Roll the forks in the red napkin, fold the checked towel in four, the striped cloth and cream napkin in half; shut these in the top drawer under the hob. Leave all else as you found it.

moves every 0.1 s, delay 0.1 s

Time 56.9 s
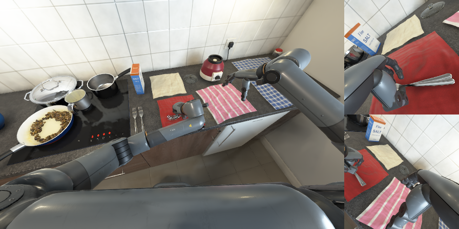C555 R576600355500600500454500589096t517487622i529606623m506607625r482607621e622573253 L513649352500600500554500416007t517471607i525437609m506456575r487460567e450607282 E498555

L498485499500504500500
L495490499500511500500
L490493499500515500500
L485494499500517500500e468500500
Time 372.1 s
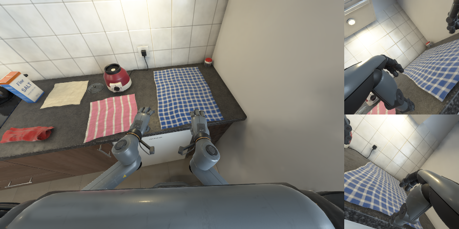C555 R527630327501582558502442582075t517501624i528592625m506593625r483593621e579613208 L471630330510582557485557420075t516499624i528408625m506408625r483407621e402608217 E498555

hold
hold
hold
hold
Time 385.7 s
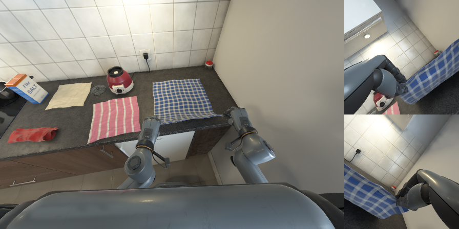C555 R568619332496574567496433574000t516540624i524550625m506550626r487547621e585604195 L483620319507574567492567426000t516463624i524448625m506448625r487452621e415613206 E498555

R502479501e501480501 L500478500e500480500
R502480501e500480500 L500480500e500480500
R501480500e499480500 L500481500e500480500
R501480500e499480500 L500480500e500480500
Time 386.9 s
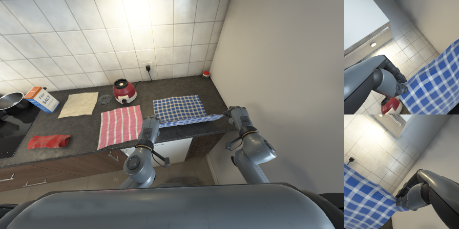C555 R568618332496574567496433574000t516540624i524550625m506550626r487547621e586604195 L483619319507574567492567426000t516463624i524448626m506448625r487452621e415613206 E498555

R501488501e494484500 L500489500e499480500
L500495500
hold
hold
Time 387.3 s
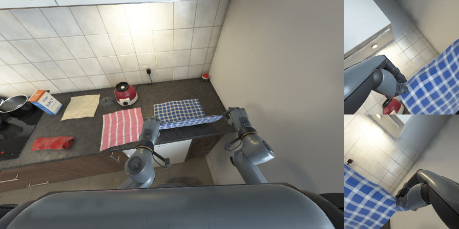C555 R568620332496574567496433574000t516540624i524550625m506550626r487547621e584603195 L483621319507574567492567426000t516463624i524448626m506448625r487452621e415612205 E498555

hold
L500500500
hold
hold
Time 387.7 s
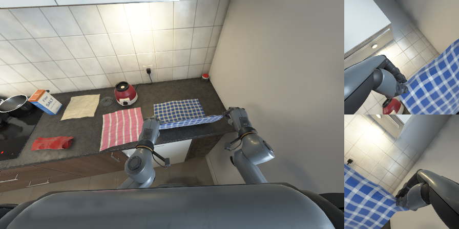C555 R568620332496574567496433574000t516540624i524550625m506550626r487547621e584603195 L483621319507574567492567426000t516463624i524448626m506448625r487452621e415612205 E498555

hold
hold
Re490504499
Re482507498
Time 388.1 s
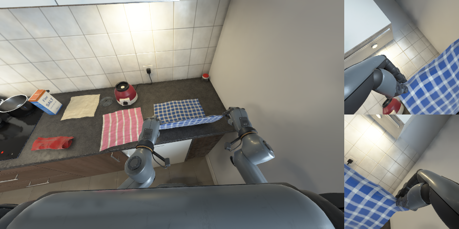C555 R568620332496574567496433574000t516540624i524550625m506550626r487547621e584603195 L483621319507574567492567426000t516463624i524448626m506448625r487452621e415612205 E498555

Re481508498
Re481507499
Re480507499
Re479507500
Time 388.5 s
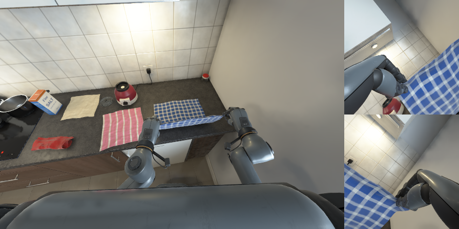C555 R568620332496574567496433574000t516540624i524550625m506550626r487547621e577606194 L483621319507574567492567426000t516463624i524448626m506448625r487452621e415612205 E498555

Re481507501
hold
hold
hold
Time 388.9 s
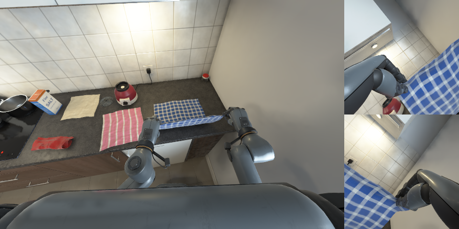C555 R568620332496574567496433574000t516540624i524550625m506550626r487547621e570609194 L483621319507574567492567426000t516463624i524448626m506448625r487452621e415612205 E498555

hold
hold
hold
hold
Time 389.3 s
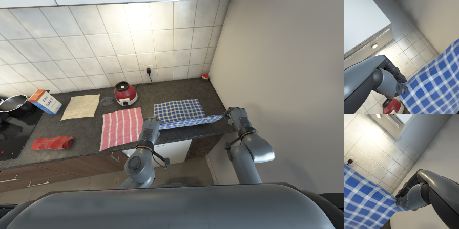C555 R568620332496574567496433574000t516540624i524550625m506550626r487547621e570609194 L483621319507574567492567426000t516463624i524448626m506448625r487452621e415612205 E498555

hold
R498505508496500499500 L496505507496500500500
R494510515492501499500 L492510515492500501500
R493512519491501499500 L491512519491500501500
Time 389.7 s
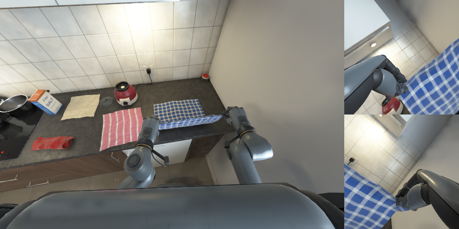C555 R567621335497577564496436577000t516541624i524550625m506550626r487547621e570610197 L482622321507577564492564424000t516463624i524448626m506448625r487452621e415612207 E498555

R492513520491500499500 L490512520491499501500
R492512519491500499500 L490512519491499501500
R493511516491500499500 L491511516492500501500
R496507510 L494507509495500501500
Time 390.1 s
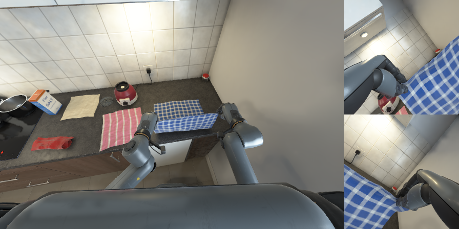C555 R563627341498585553496447585000t516541624i524550625m506550626r487547621e572615207 L478628328506585553491553416000t516463624i524448626m506448625r487452621e415615214 E498555

hold
hold
hold
hold
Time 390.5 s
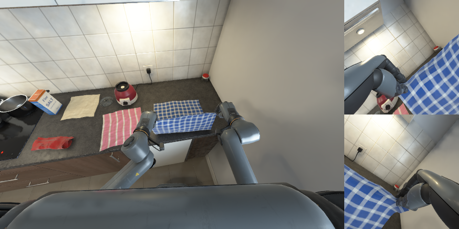C555 R562628343498587550495450586000t516541624i524550625m506550626r487547621e572617211 L477629329506586550491550414000t516463624i524448626m506448625r487452621e414615218 E498555

B501500500
B510500500
B525500500
B539500500
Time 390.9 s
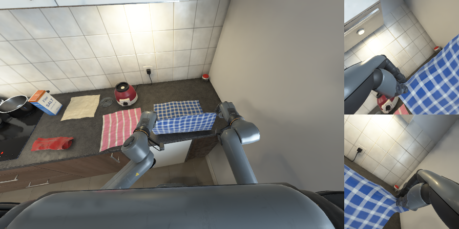C555 R562627344498586551495449586000t516541624i524550625m506550626r487547621e572617214 L477628330506586551491551415000t516463624i524448626m506448625r487452621e414616220 E498555

B545500499
B542500499
B531500499
B514500500
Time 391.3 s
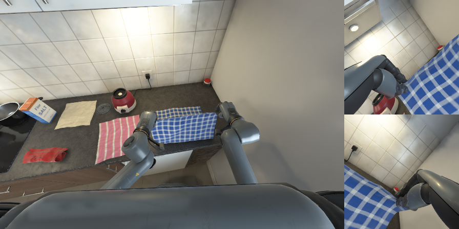C556 R562629342498587549495451587000t516541624i524550625m506550626r487547621e572617206 L477630328506587549491550414000t516463624i524448626m506448625r487452621e415615212 E498555

hold
hold
hold
hold
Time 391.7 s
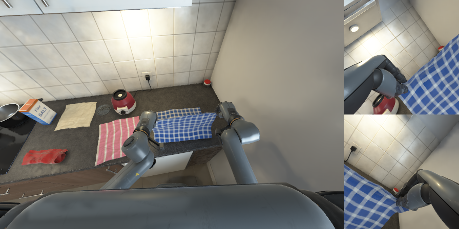C555 R562627344498586550495449586000t516541624i524550625m506550626r487547621e572617214 L477628330506586551491551414000t516463624i524448626m506448625r487452621e414616220 E498555

hold
hold
hold
hold
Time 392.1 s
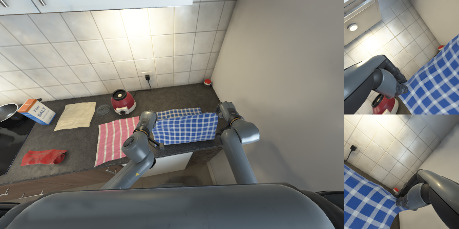C555 R562628343498587550495450587000t516541624i524550625m506550626r487547621e572617210 L477629329506587550491550414000t516463624i524448626m506448625r487452621e415615216 E498555

hold
R500500500500500500500 L500500500
R500501503 L500501503
hold
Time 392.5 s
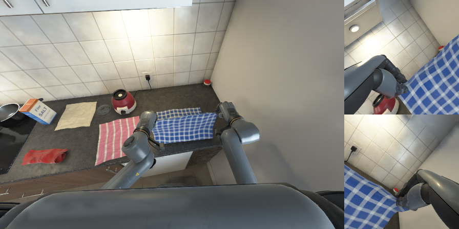C555 R562628343498587550495450587000t516541624i524550625m506550626r487547621e572617212 L477629330505586550491551414000t516463624i524448626m506448625r487452621e415616218 E498555

R499501509497500500500 L498501509497500500500
R497501518492500500500 L496501518492500501500
R496503526489500499500 L494503526489500502500
R495506530489500499500 L494505530488499502500
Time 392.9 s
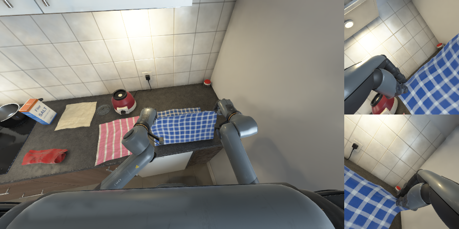C555 R561628349498590543495457590000t516541624i524550625m506550626r487547621e574618219 L476629335505590543490544411000t516463624i524448626m506448625r487452621e415617224 E498555

R495508529489500499500 L495507529488499501500
R496508526488500500500 L495508527488500501500
R496509524489500500500 L495509524490500501500
R496511523491500499500 L495511523491499501500
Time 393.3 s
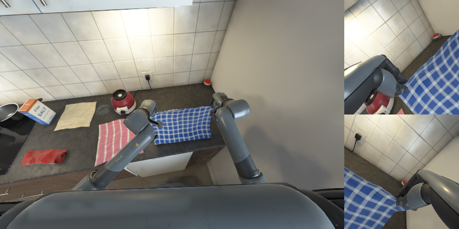C555 R559632359498596526495474596000t516541624i524550625m506550626r487547621e576620237 L474633345503596527489527404000t516463624i524448626m506448625r487452621e416618239 E498555

R496516523492499499500 L495516524491499502500
R496521524492499500500 L495520525492500502500
R496525524492500500500 L496525525492500501500
R497528523492500499500 L496528524492499501500
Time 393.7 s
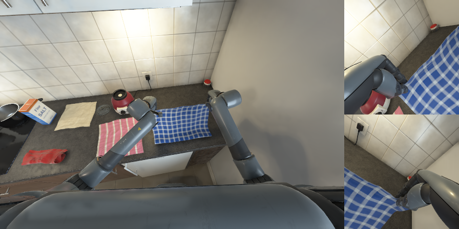C555 R558640369499599513495486599000t515541624i524551625m506551626r487547621e576619252 L472641355501599514489514402000t516463624i524448626m506448625r487452621e418617252 E498555

R497531522492500499500 L496531523492499501500
R496533521492500499500 L496533522492500501500e506493524
R497524515494500500500 L497524516494500500500
L497510507
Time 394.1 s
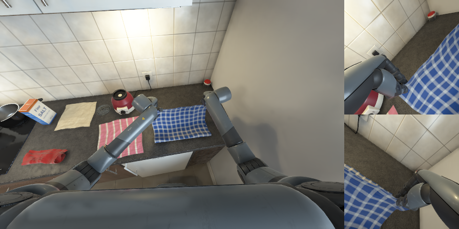C555 R556653378500600501495499600000t515541624i524551625m506551626r487547621e573616265 L471654364500600501489501401000t516463624i524448626m506448625r487452621e422615262 E498555

R500501500
L499499498
hold
hold
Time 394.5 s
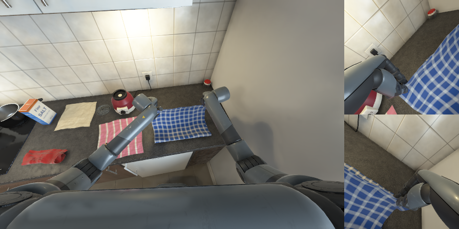C555 R556654379500600500495500600000t515541624i524551625m506551626r487547621e572615267 L471655365500600500489500401000t516463624i524448626m506448625r487452621e422614264 E498555

hold
hold
hold
hold
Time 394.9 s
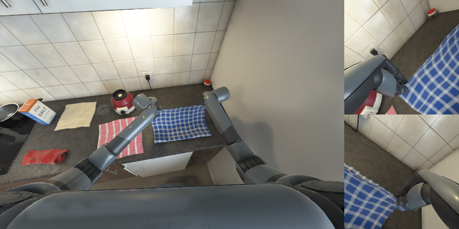C555 R556655379500600500495500600000t515541624i524551625m506551626r487547621e572615266 L471656365500600500489500401000t516463624i524448626m506448625r487452621e422614263 E498555

hold
hold
hold
Re502504501 Le500504501
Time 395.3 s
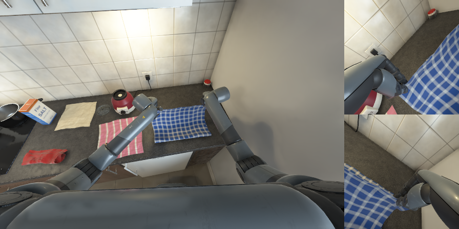C555 R556655379500600500495500600000t515541624i524551625m506551626r487547621e572616267 L471655365500600500489500401000t516463624i524448626m506448625r487452621e422614264 E498555

R500499500e503507502 Le499508502
Re502509502 Le499509503
Re501510502 Le499510503
Re502512503 Le499512503
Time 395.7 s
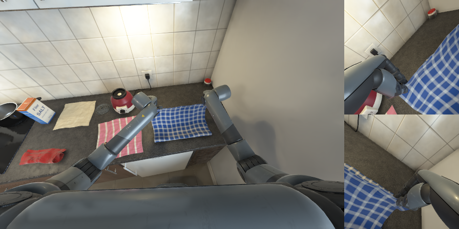C555 R556651379500600500495500600000t515541624i524551625m506551626r487547621e573615267 L471652365500600500489500401000t516463624i524448625m506448625r487452621e422613264 E498555

Re502514503 L500499500e498514504
Re502515504 Le498515505
R501499501e502516505 Le499516505
Re502517505 Le499517505
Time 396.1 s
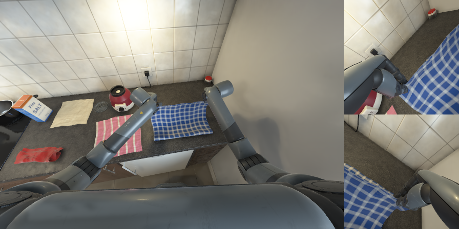C555 R556644379499600500495500600000t515541624i524551625m506551626r487547621e574613268 L471645365500600500489500401000t516463624i524448625m506448625r487452621e421612266 E498555

Re502518505 Le499517506
Re502518505 Le499517506
Re501517506 Le500517507
Re501517506 Le500517507
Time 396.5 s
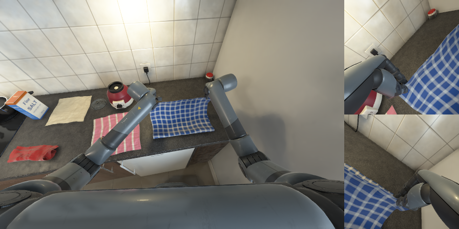C555 R556635379500600500495500600000t515541624i524551625m506551626r487547621e574612270 L471636365500600500489501401000t516463624i524448626m506448625r487452621e421611268 E498555

Re502517507 Le500517507
Re502517507 Le500517508
Re501517508 Le500517508
Re501516508 Le500516508
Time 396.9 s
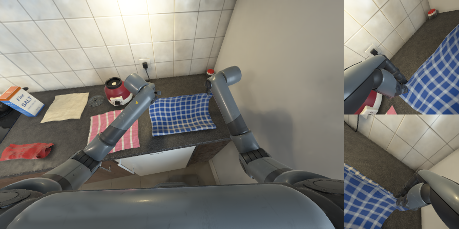C555 R556624379500600500495500600000t515541624i524551625m506551626r487547621e575611274 L471625365500600500489500401000t516463624i524448626m506448625r487452621e421610272 E498555

Re501515508 Le501516508
R501500500e501514507 L499500499e501514507
Re500512506 Le501512506
Re500509505 Le501509506
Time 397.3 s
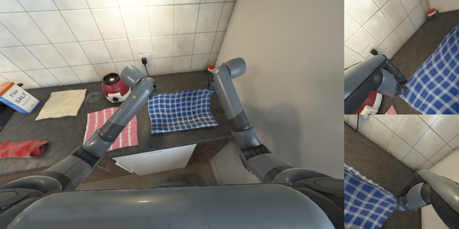C555 R556617379499600500495500600000t515541624i524551625m506551626r487547621e575609276 L471618365500600500489500401000t516463624i524448626m506448625r487452621e421608274 E498555

R500500500e500507505 Le501507505
Re501506504 Le500506504
L500501500
hold
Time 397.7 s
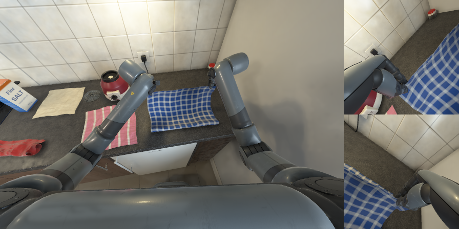C555 R556612379500600500495500600000t515541624i524551625m506551626r487547621e575608278 L471614365500600500489500401000t516463624i524448626m506448625r487452621e421607276 E498555

Re500502501 Le500502501
hold
hold
hold
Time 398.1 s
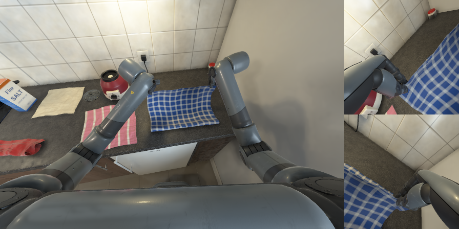C555 R556612379499600500495500600000t515541624i524551625m506551626r487547621e575608279 L471613365500600500489500401000t516463624i524448626m506448625r487452621e422607277 E498555

hold
R499512508497500499500 L498511508497500501500
R498524517494500499500 L497523517494500501500
R497528522493500499500 L497528521493500501500
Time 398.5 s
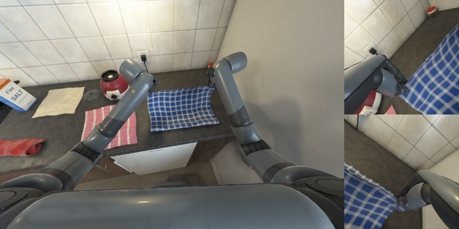C555 R556615382500600497495503600000t515541624i524551625m506551626r487547621e575607281 L470616368500600498490497401000t516463624i524448626m506448625r487452621e422606278 E498555

R497527521493500499500 L497527521493500501500
R498525519493500499500 L497525519493500501500
R498524517493500500500 L497523517493500501500
R497523516494499500500 L497523517493500501500
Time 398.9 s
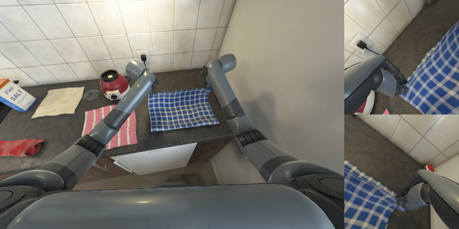C555 R555626390501599486495514599000t515542624i524551625m506551626r487547621e572603287 L469627376498599486490486402000t516463624i524448626m506448625r487452621e425604282 E498555

R497523516494499499500 L497523517494500501500
R498523516493500499500 L497523516494500501500
R498522516493500499500 L497522516493500501500
R498521514494500499500 L498520515493500501500
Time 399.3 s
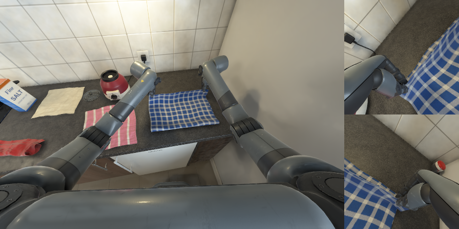C555 R554636396501597475495525597000t515542624i524551625m506551626r487547621e567596295 L468637382497597476490476403000t516463624i524448626m506448625r487452621e430599289 E498555

R499518512494500499500 L498518513494500500500
R500511507 L499511507
L499504502
hold
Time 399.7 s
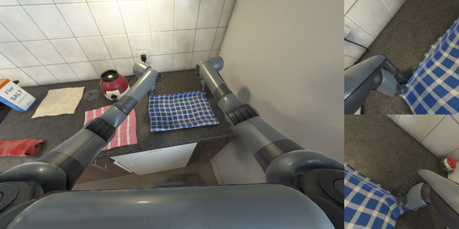C555 R553642400502595469495531595000t515542624i524551625m506551626r487547621e560586303 L468643386497595469490469406000t516463624i524448625m506448625r487452621e435594294 E498555

L500499499500500501500
hold
hold
R500504504 L498503504
